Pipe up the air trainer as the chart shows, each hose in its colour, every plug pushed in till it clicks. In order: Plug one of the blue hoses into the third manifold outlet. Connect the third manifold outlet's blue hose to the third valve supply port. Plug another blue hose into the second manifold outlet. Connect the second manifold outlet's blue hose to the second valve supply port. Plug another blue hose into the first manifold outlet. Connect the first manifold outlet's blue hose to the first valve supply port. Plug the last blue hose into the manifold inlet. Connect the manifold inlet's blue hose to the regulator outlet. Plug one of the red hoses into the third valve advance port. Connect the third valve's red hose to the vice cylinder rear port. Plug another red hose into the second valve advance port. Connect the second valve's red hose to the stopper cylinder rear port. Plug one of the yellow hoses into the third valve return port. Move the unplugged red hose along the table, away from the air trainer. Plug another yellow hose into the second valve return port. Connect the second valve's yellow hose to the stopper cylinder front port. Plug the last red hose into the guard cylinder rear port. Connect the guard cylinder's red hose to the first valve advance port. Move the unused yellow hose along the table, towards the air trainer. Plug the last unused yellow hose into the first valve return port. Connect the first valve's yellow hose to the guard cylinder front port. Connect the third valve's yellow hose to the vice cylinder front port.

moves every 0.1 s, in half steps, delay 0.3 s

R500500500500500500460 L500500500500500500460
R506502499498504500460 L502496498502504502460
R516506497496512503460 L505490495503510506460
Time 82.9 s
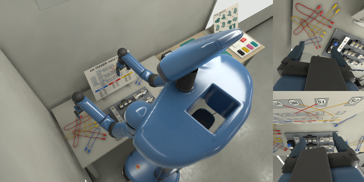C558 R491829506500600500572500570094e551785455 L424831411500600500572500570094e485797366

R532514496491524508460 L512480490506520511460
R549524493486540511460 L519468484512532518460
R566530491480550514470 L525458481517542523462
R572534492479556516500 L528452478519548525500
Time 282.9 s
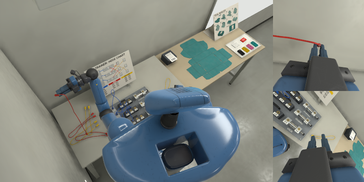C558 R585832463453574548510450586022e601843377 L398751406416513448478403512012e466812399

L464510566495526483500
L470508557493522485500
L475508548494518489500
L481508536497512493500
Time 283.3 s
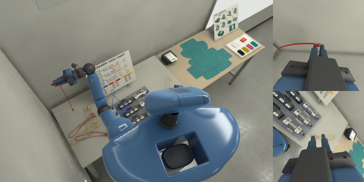C558 R585832463453574548510450586022e601843377 L389753424408525469467408523012e463806403

L485508527497508494500
L491506518497506496500
L494504511497504496500
L497500505500502498500
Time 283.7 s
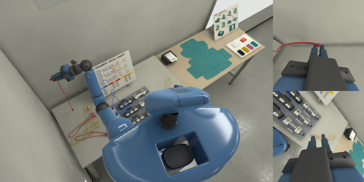C558 R585832463453574548510450586022e601843377 L384755434408531478463412531012e461802405

hold
L502500498
hold
hold
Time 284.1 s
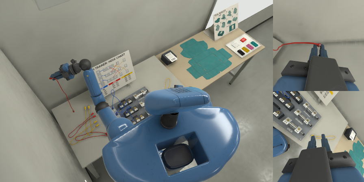C558 R585832463453574548510450586022e601843377 L382756437408533480462413533012e460800406

hold
hold
hold
hold
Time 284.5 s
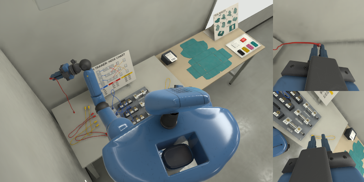C558 R585832463453574548510450586022e601843377 L382756436408533480462413533012e460801406

hold
hold
hold
hold
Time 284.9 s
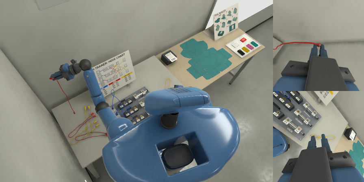C558 R585832463453574548510450586022e601843377 L382756436408533480462413533012e460801406

hold
hold
hold
hold
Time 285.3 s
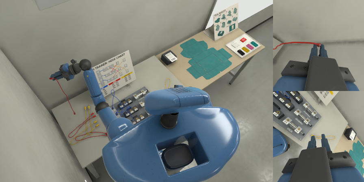C558 R585832463453574548510450586022e601843377 L382756436408533480462413533012e460801406

hold
hold
hold
hold
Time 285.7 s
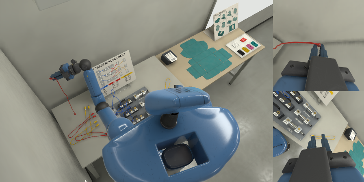C558 R585832463453574548510450586022e601843377 L382756436408533480462413533012e460801406

hold
hold
hold
hold
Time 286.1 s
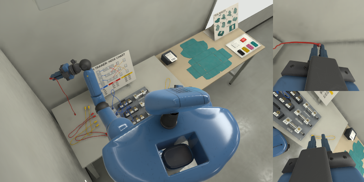C558 R585832463453574548510450586022e601843377 L382756436408533480462413533012e460801406

hold
hold
hold
hold
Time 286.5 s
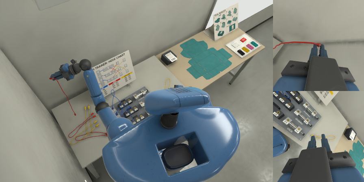C558 R585832463453574548510450586022e601843377 L382756436408533480462413533012e460801406

hold
hold
hold
hold
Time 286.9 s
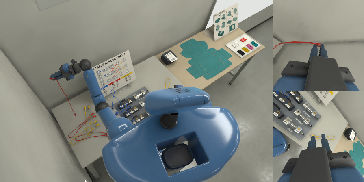C558 R585832463453574548510450586022e601843377 L382756436408533480462413533012e460801406

hold
hold
hold
hold
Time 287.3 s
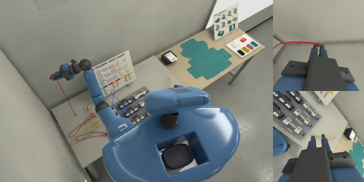C558 R585832463453574548510450586022e601843377 L382756436408533480462413533012e460801406

L502502500
L504506501
L509514502
L515522503
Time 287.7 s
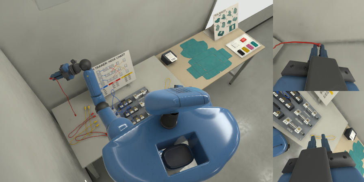C558 R585832463453574548510450586022e601843377 L383756436408533480462413533012e460801406

L519532504
L522542506500502500500
L526552507497508496500
L531562510494514491500
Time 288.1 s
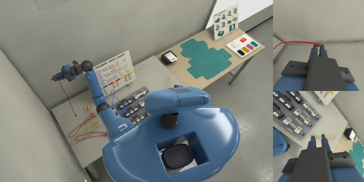C558 R585832463453574548510450586022e601843377 L385760437408533480462413533012e462803405

L539570513494518489500
L547572513492518489500
L558572515490520492500
L567570520488522492500
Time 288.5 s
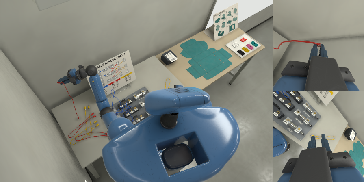C558 R585832463453574548510450586022e601843377 L391773439408536486462416538012e467811401

L575564520489522494500
L583560521487524494500
L590556521485524497500
L592552523485524499500
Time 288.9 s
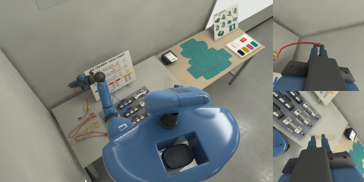C558 R585832463453574548510450586022e601843377 L405789443409541498464422550012e476821393

L594550525485526499500
L594550525483526497500
L594550525482526499500
L594548525482528499500
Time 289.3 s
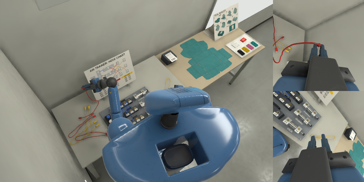C558 R585832463453574548510450586022e601843377 L425801448410543511474429565012e487829385

L596548524482528499500
L596548524480526502500
L594550523478526502500
L594554523476526501500
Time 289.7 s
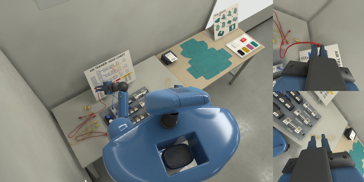C558 R585832463453574548510450586022e601843377 L446812453414546523489439578012e496834378

L592558521475526499500
L587562520471524497500
L581570517468520492500
L574576514464518484500
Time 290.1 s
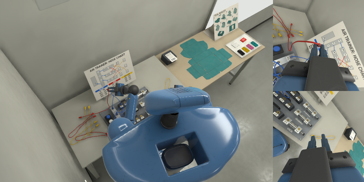C558 R585832463453574548510450586022e601843377 L468824459419549532506453588012e503836373

L565582508461512475500
L556588504457508466500
L545588502459504465500
L535584499466502470500
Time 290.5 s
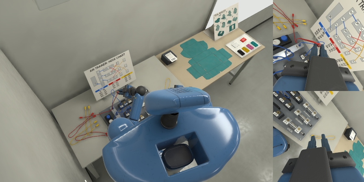C558 R585832463453574548510450586022e601843377 L485840462428563529517476596012e507835374

L524576499482500481500
L516568501
L511558502500500498500
L506546501
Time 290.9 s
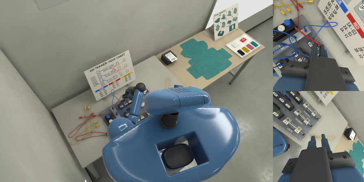C558 R585832463453574548510450586022e601843377 L494859462445583510517500599012e508831381

L506534501
L504524501
L502514502
L500508500
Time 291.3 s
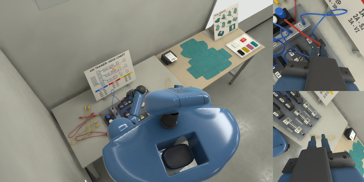C558 R585832463453574548510450586022e601843377 L496871462446584508516501599012e508832381

hold
hold
hold
L500504500
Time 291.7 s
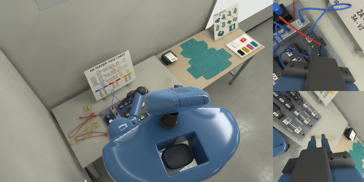C558 R585832463453574548510450586022e601843377 L497874463446584509516500599012e508832380

L502508502
L502508502500502502500
L502508502
L500512500
L500512498
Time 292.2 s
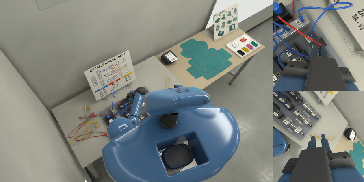C558 R585832463453574548510450586022e601843377 L497876463446584509516500599012e508832380

L500512498
L500512498
L500510498
hold
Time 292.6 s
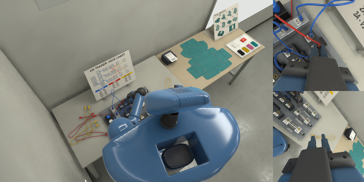C558 R585832463453574548510450586022e601843377 L497878463446583510517500598012e508832380

L500508498
hold
L500510498
L499516496
L499522496
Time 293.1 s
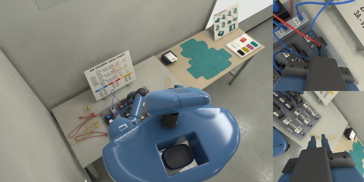C558 R585832462453574548510450586022e601843377 L497879463445583510517500598012e509832380

L499528494
L499528494
L499512496
L500504498
